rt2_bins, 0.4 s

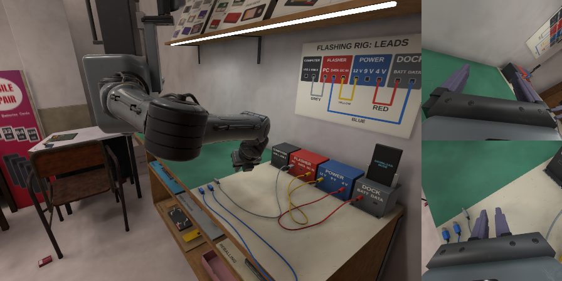R 416 -155 82, -5 67 -74, 100 8 0, 19. L 410 258 104, 98 -19 -7, -13 -87 47, 94. Base. Camera 256 -880 478, 6 93 -36, 100 -8 -3

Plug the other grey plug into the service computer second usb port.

0 86 118 121 130 128 180 204 128 128 128 128 128 128 0 128 128 128
